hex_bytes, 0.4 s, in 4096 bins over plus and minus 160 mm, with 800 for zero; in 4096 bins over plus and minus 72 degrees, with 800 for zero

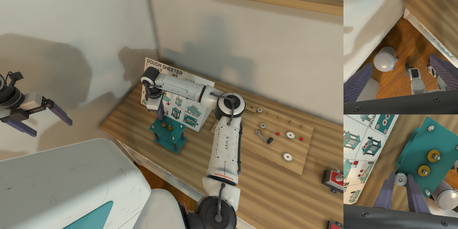R -124 714 465, 0 100 0, -20 0 -98, 25. L -523 542 322, 0 100 0, 95 0 30, 128. Base. Camera 890, -8 84 54, 100 10 0

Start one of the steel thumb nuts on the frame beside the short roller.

800800800800800800B01800800800800800800000800800800
